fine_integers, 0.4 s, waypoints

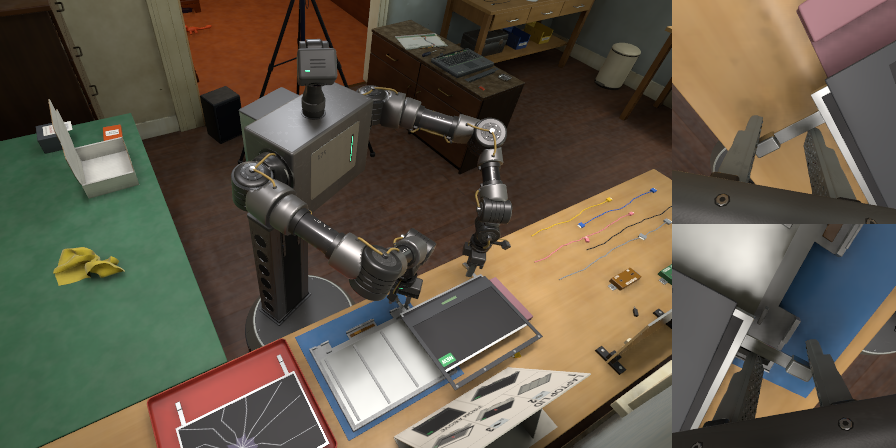R 443 -27 46, 2 0 -100, -94 -34 -2, 40. L 560 250 47, 0 1 -100, 41 -91 -1, 39. Base. Camera 712 -778 1210, -40 56 -73, 78 62 4
44261,-2708,4594,-25594,17996,-207,4006,56027,24997,4665,-30653,-6596,-74,3929,0,0,0

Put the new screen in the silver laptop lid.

37669,-18334,4521,-24992,18883,-454,3120,49361,9456,4649,-30661,-7683,-449,2999,-4,0,4
